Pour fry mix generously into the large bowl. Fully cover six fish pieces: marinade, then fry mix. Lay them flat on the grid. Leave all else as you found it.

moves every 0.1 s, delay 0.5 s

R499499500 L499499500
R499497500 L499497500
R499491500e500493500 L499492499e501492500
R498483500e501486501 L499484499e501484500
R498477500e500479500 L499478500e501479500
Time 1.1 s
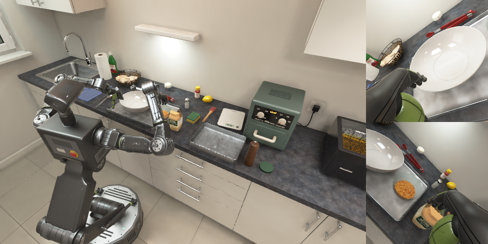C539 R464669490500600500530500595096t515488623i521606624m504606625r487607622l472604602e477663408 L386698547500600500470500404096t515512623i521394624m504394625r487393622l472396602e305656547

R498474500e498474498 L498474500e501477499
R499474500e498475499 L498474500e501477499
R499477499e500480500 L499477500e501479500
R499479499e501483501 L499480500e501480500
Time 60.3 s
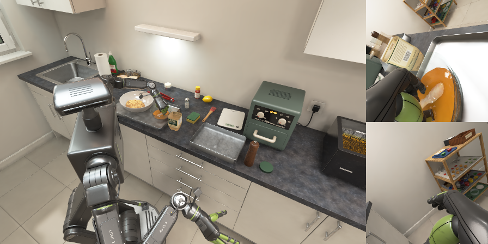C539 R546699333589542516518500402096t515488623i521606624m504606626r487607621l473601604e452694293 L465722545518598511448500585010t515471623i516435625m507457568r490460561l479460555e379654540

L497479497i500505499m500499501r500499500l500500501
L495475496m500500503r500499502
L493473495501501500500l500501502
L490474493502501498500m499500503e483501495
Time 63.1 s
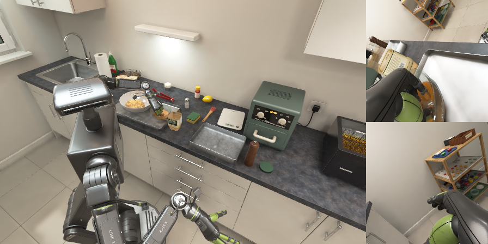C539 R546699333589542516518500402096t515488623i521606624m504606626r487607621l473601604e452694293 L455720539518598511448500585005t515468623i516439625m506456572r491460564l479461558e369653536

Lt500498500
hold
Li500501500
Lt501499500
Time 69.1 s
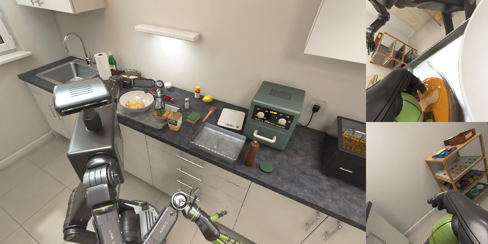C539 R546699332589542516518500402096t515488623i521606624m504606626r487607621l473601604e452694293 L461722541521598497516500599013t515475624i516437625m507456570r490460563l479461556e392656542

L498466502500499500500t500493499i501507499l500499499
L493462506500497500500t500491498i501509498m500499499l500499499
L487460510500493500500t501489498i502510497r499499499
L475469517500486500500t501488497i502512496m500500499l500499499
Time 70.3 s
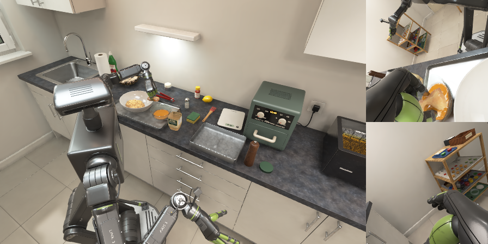C539 R546699333589542516518500402096t515488623i521606624m504606626r487607621l473601604e452694293 L444693555520598504481500598011t515473624i516439625m507455563r490458557l478458551e375654538

L477528517500488500500
L486536510501494500500e495508497
L493538504t501489498i502510497
L495535498t501488497i502511496
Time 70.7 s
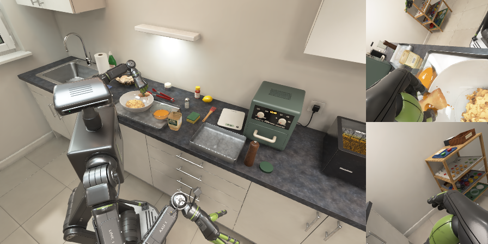C539 R546699333589542516518500402096t515488623i521606624m504606626r487607621l473601604e452694293 L428693568518598510449500586011t515473624i516440625m507455563r490457556l478458551e361655532

L494529494
L490520489500499500500t501488497
L486512485t500490498i501509498
L484506484t501491498i501508498
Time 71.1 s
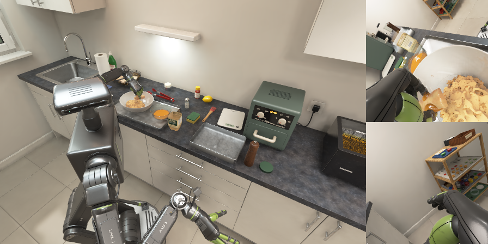C539 R545699333589542516518500402096t515488623i521606624m504606626r487607621l473601604e452693293 L417707576516598514433500574011t515473624i516440625m507455563r490457556l478458551e356657529

L486503486t500495499i500505499
L492500492m499500502r500500501l501501501
L498499497m499501503r500501502l501501502
Lr500501503
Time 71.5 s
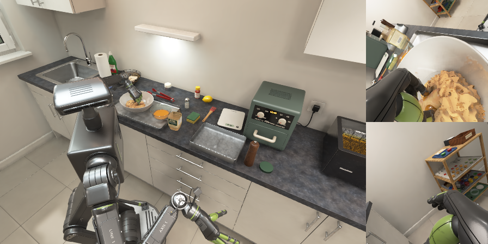C539 R546699333589542516518500402096t515488623i521606624m504606626r487607621l473601604e452693293 L413719573516598514432500574010t515473624i516440625m507455563r490457556l478458551e353659527

Lt501494499m500500503l500501502
Li501506498m500500502r500500502
hold
L501499499m500500501
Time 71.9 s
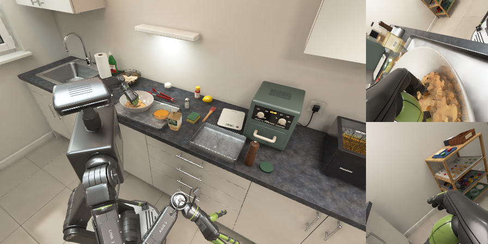C539 R545699333589542516518500402096t515488623i521606624m504606626r487607621l473601604e452693293 L408720569516598514432500574012t515474624i515438626m506455564r490457557l478459552e348659522

Lt501493499i501507499
L502499500
Li501508498
hold
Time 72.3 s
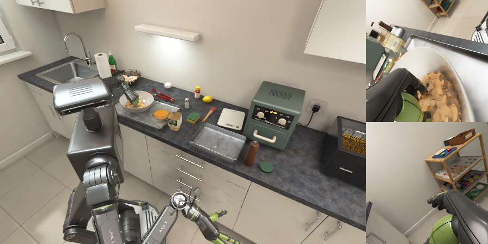C539 R545699333589542516518500402096t515488623i521606624m504606626r487607621l473601604e452693293 L408720569516598514432500574013t515474624i515438626m506456567r490458559l478460554e348659522

L500499499
hold
hold
Ll501500501
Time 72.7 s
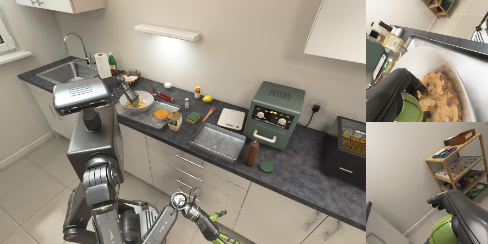C539 R545699333589542516518500402096t515488623i521606624m504606626r487607621l473601604e452693293 L408720569516598514433500574013t515474625i515437626m506456567r490458560l478460554e348659522

hold
Lt501494499i501506499m500500501r500501501
Lt500498499i500500499m500500502r500501502l500500502
Lt500504500i500491500m500500505
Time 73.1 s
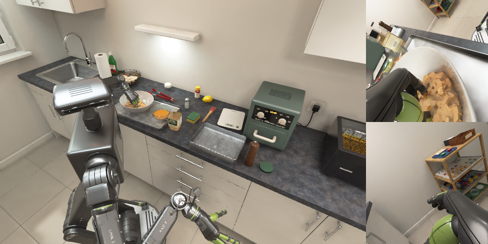C539 R545699333589542516518500402096t515488623i521606624m504606626r487607621l473601604e452693293 L408720569516598514432500574012t515475625i515438626m506456567r490458560l478460554e348659522

Lt500508499i499487499m500500505r500499503
Li500488500m500501504r500500503l500500502
Lt501506500i500493500m500500502
Lt501504500l500500502
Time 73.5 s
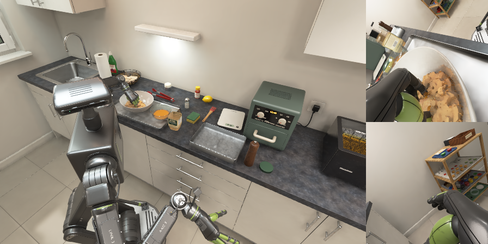C539 R545699333589542516518500402096t515488623i521606624m504606626r487607621l473601604e452693293 L408720569516598514432500574013t515475625i515438626m506456568r490458560l479460555e348659522

Lr500501501
Lr500501501
Ll500501501
L500499499r500500501
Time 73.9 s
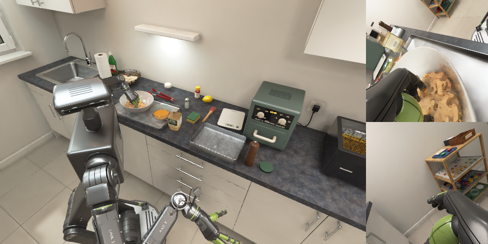C539 R545699333589542516518500402096t515488623i521606624m504606626r487607621l473601604e452693293 L408720569516598514432500574026t515481624i515424626m506457573r490459564l478460557e348659522

L498498497
L496498495t500500501l501500500
L494500493t500499501
L494503493
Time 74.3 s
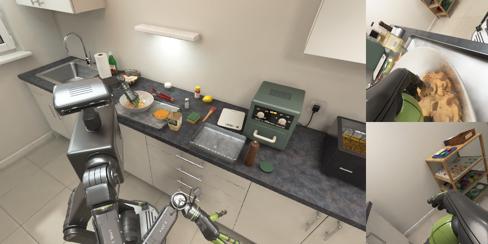C539 R545699333589542516518500402096t515488623i521606624m504606626r487607621l473601604e452693293 L408720569516598514432500574029t515484624i515423626m506456574r490460565l478460559e348659522

L494505494
L496505496t500499500
Li500501500
L500503499
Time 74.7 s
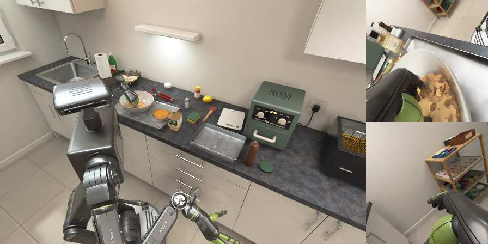C539 R545699333589542516518500402096t515488623i521606624m504606626r487607621l473601604e452693293 L407720568516598514432500574030t515484624i515423626m506456574r490460566l479461559e347659521

Lt504498500
hold
hold
Lt505496499i500502499
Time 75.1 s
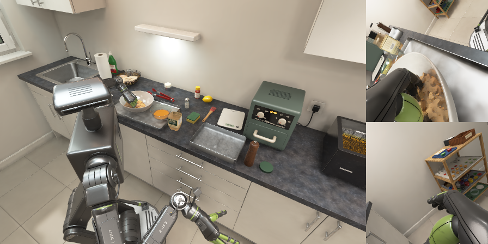C539 R545699333589542516518500402096t515488623i521606624m504606626r487607621l473601604e452693293 L405721566516598514433500574029t513484625i515423626m506456574r490460566l479461559e344660519

Lt503487500i500512500
hold
hold
Lt503494499i501506499
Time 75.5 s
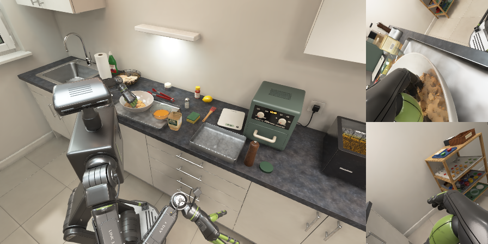C539 R545699332589542516518500402096t515488623i521606624m504606626r487607621l473601604e452693293 L405721565516598515433500574029t512484625i515424626m506456574r490460566l479461559e344660519

L500503500t503488497i502512497m500500498r500500497l500500498
Lt503484496i502516496m500500497
Lm500500497l501500497
Lm500500497r500500497
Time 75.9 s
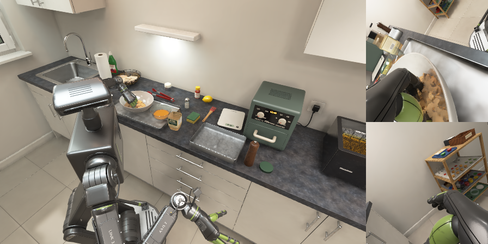C539 R545699332589542516518500402096t515488623i521606624m504606626r487607621l473601604e452693293 L405721565516598515433500574020t513478625i514430626m506456574r490460566l479461559e344660519

Lm500500497l501500498
L500502501500500501500m500500497r500500497l500500498
Lm500500497r500500497l500500498
Lt502490498m500500497l500500498
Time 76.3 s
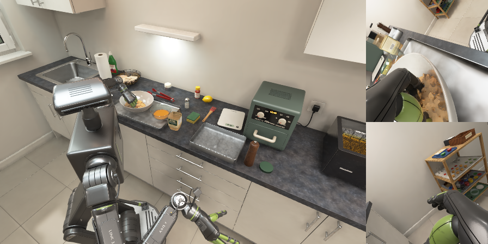C539 R545699332589542516518500402096t515488623i521606624m504606626r487607621l473601604e452693293 L405721565516598514433500574012t514472624i515435625m507456571r490460564l479461558e344660519

Li502511497m500500497r500500497l500499498
Lm500500497l500499498
Lt502490498i502512497r499499498l500499498
Lm500499498
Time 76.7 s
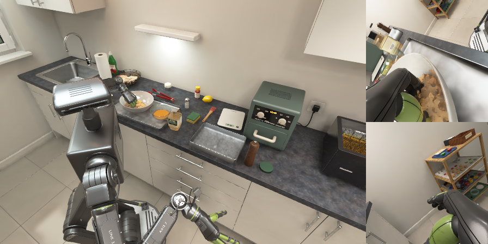C539 R545699332589542516518500402096t515488623i521606624m504606626r487607621l473601604e452693293 L405721565516598514433500574010t514471623i515436625m507456568r491460561l479461555e344660519

Ll500499499
L499496500502500498500t501492498i501509497r500499499
L498483499506500494500t501494499i501508498
L498470498509500491500t500497499i500504499r500498499
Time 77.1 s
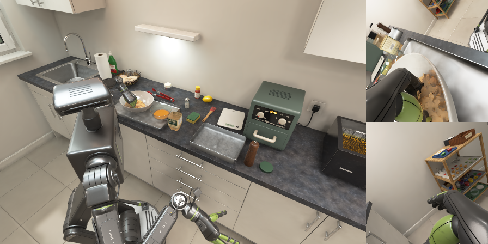C539 R545699332589542516518500402096t515488623i521606624m504606626r487607621l473601604e452693293 L405721565516598514433500574009t515470624i515436625m507456564r491460558l479460552e344660519

L497463497510500489500t500498500i500503500m500500503r500499502l500500502
L497462496509500490500m500501504r500500503l500501503
L499464497505500494500m500501505r500501504
L502470500498500502500t500495499i501505499l501501502
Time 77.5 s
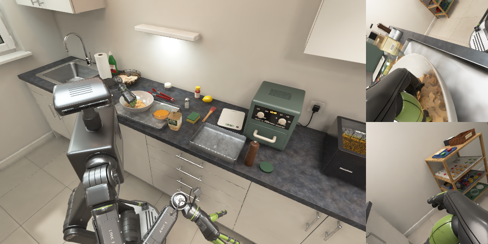C539 R546699333589542516518500402096t515488623i521606624m504606626r487607621l473601604e452693293 L404720565518597516433500574009t515470624i515437625m507455563r490459557l478459551e344660518

L503482502489500512500i501505499
L505493503483500519500r500500501
L507501504480500522500m500500501l500500501
L509507507479500522500
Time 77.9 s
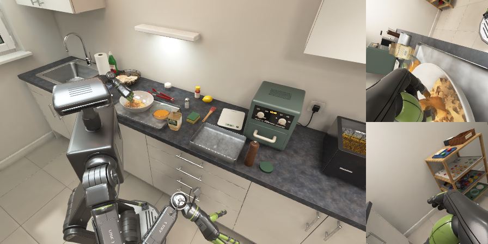C539 R545699332589542516518500402096t515488623i521606624m504606626r487607621l473601604e452693293 L403704565532590529433500574011t515472624i515436626m507456566r490458559l478459553e336661510

L512513510481500520500i500505499
L515517512486501516500
L518518515493501509500
L521519518
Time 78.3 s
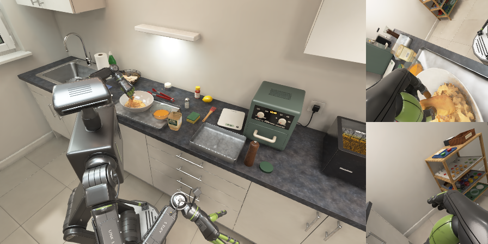C539 R545699332589542516518500402096t515488623i521606624m504606626r487607621l473601604e452693293 L404698565517597516433500574010t515471624i515436626m507456568r490459561l479460555e342653517

L522519520502500499500
L521518519506500495500
L518516515510499489500
L512514511513499486500
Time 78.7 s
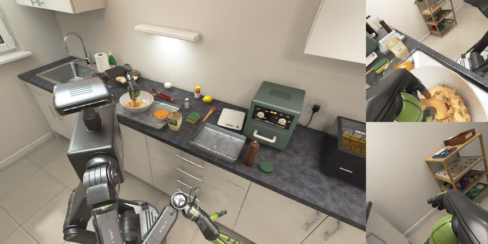C539 R546699333589542516518500402096t515488623i521606624m504606626r487607621l473601604e452693293 L408704569486598487433500574009t515471624i515437626m507456569r490459561l478460556e362650532

L506511506514500486500t500499500
L503509502513500487500t500502500i500499500m499500505r500501505l501501504
L500508498510500489500t500499500i500502500m499500504r500501503l501501503
L498506497507500492500m500500501r500500501l500500501
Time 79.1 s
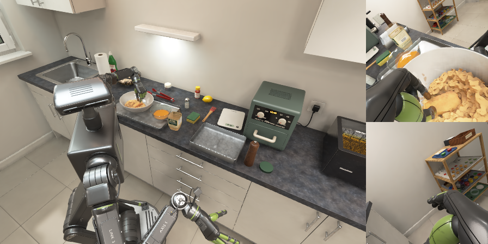C539 R546699333589543516518500402096t515488623i521606624m504606626r487607621l473601604e451693293 L418713578490599491433500574005t515468624i516440625m507456569r490459561l478460556e376653538

Lr500500498l500500498
Li500502499m500500498
Lt501498500m500500498r500500498
hold
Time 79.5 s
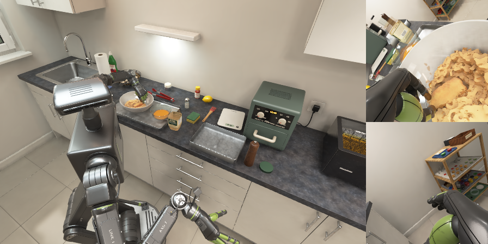C539 R545699333589542516518500402096t515488623i521606624m504606626r487607621l473601604e452693293 L421719581510599510433500574004t515468624i516441625m506457571r490459564l479461557e369652536

Ll500499499
hold
hold
hold
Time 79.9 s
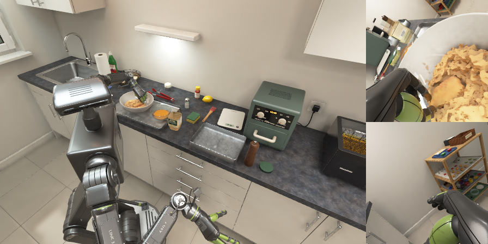C539 R546699332589542516518500402096t515488623i521606624m504606626r487607621l473601604e451693293 L421719580516598514433500574003t514468624i516443625m506456571r490460563l479461557e364652534

hold
hold
L499501499
Lt501501500i500498501m500500501r500500501l501500501
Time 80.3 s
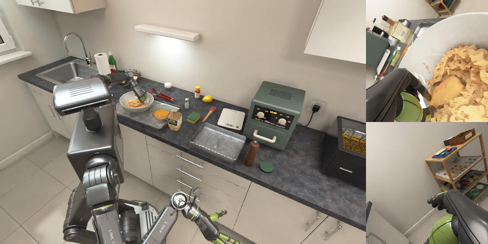C539 R546699333589542516518500402096t515488623i521606624m504606626r487607621l473601604e452693293 L421719581516598514433500574003t514467624i516443624m507456569r490459562l478460556e364652534

Lt501510501i499488502m500500502r500500502l501501502
Lt501516501i499481501m500501503r500499503l501501503
Lt501517500i499480500m500501503r500500502
Lt501514499m500500502r500500502l500500502
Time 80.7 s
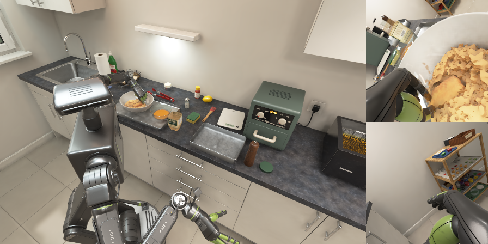C539 R546699333589542516518500402096t515488623i521606624m504606626r487607621l473601604e452693293 L421719581516598514433500574003t514467624i516443624m507456569r490459561l478460556e364652534

Lt500507499i500495499m500499502
Lt500501500i500499500r500501501
hold
hold
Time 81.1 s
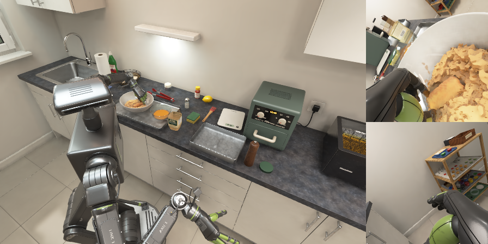C539 R546699333589542516518500402096t515488623i521606624m504606626r487607621l473601604e452693293 L421720580516598514433500574020t515478625i515429626m507457572r490459564l479461558e364652534

hold
hold
hold
hold
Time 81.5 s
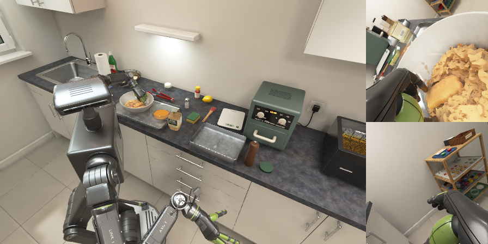C539 R546699333589542516518500402096t515488623i521606624m504606626r487607621l473601604e452693293 L421720581515598514433500574033t515487624i515421625m507456574r490460565l479461559e364652534

hold
L500491499
L499482498
L491484492500504500500
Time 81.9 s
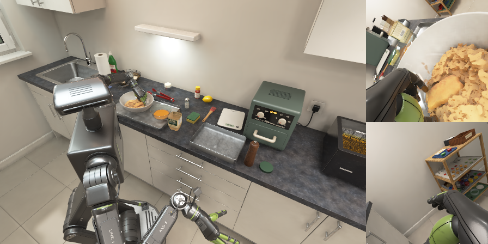C539 R546699333589542516518500402096t515488623i521606624m504606626r487607621l473601604e452693293 L421720581515598514433500574032t515486624i515421625m507456574r490460566l479461559e364652534

L482493485500509500500
L481503484501510500500
L485512487500508500500
L492516492500504500500
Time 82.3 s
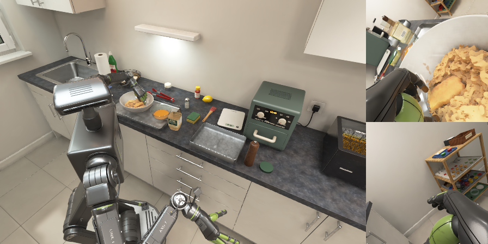C539 R546699333589542516518500402096t515488623i521606624m504606626r487607621l473601604e452693293 L421718580515598514433500574032t515486624i515421625m507456574r490460566l479461559e364652534

L498516497
L501511499
hold
Lt500499500
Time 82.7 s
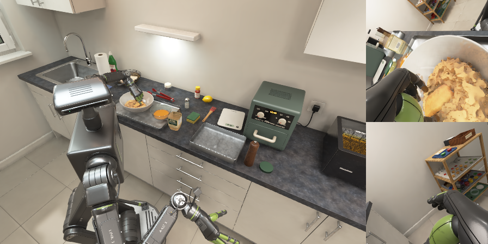C539 R545699333589542516518500402096t515488623i521606624m504606626r487607621l473601604e452693293 L414716575517598513442499581032t515486624i515421625m507456574r490460566l479461559e359650531

hold
Li501500500
Lt501498500
hold
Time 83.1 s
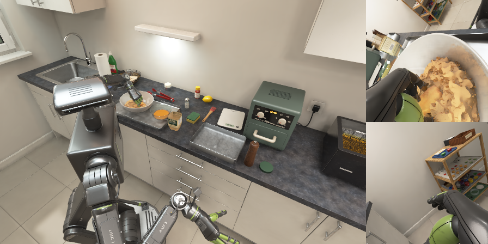C539 R545699333589542516518500402096t515488623i521606624m504606626r487607621l473601604e452693293 L413721574517598513444499583033t515486624i515421625m507456574r490460566l479461559e358651530

hold
Lt500496500i500502500
Lt500488500i500512500
hold
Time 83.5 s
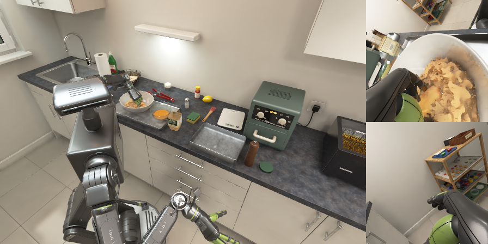C539 R545699332589542516518500402096t515488623i521606624m504606626r487607621l473601604e452693293 L413721574517598513443499583033t515486624i515421625m507456574r490460566l479461559e358651530

Lt501488500i500512500
Lt502489500i501506500
Li501507500
Lt502494500i501508500
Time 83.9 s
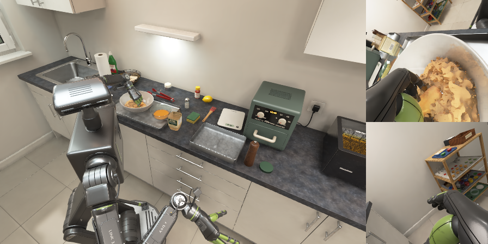C539 R545699332589542516518500402096t515488623i521606624m504606626r487607621l473601604e452693293 L413721574517598513443499582032t514486624i515421625m507456574r490460566l479461559e358651530

Lt502496499i501506499
Lt502490498i501510498m500500499
Lt502484496i502514496m500500497r500500498l500500498
Lt502481496i502516496r500500497
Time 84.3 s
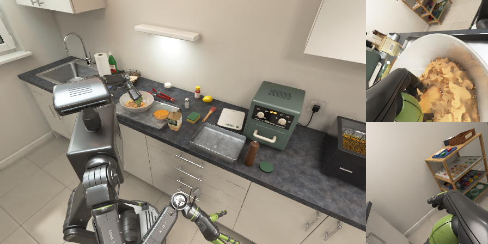C539 R545699332589542516518500402096t515488623i521606624m504606626r487607621l473601604e452693293 L413721574517598512444500583020t513478625i514429626m507456574r490460566l479461559e358651530

Lm500500497l501500497
Lm500500497r500500497
Lm500500497r500500497l501499498
Lm500500497l500500498
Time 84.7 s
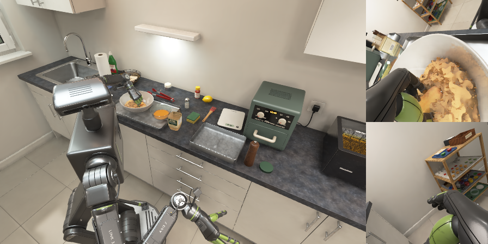C539 R545699332589542516518500402096t515488623i521606624m504606626r487607621l473601604e452693293 L413721574518598512444500583018t513477625i515432626m507456574r490460566l479461559e358651530

Lm500500497r500500497l500500498
Lm500500497l500500498
Lm500500497r499499497l500499498
Lm500500497l500499498
